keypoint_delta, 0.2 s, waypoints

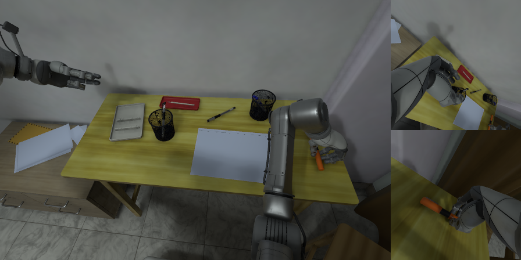R 394 603 357, 1 100 0, 98 -1 -19, 9, tips 16 36 133, 25 61 135, 5 62 135, -10 70 131. L -337 353 504, 95 31 1, 23 -69 -68, 40, tips 14 -22 134, 26 -78 135, 6 -79 135, -11 -43 71. Base. Camera 627, -4 78 62, 100 6 0

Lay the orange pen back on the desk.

R500507500508500498490500502t508539480i495478489m500485493r500501499 L500499500501498496499504502t500499500i500500500m500499500r500500499 B500500500
